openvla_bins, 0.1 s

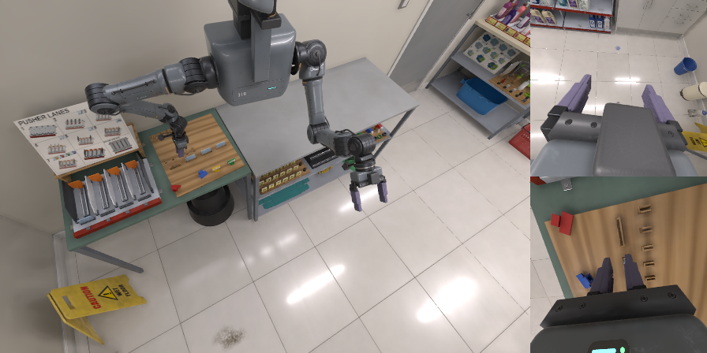R -480 -132 1329, -24 60 76, -52 -74 43, 24. L 371 93 828, 23 96 18, -94 27 -20, 94. Base. Camera 2075, 4 -50 -87

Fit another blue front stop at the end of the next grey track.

134 127 137 128 128 128 65 128 128 128 128 128 128 255 128 128 128
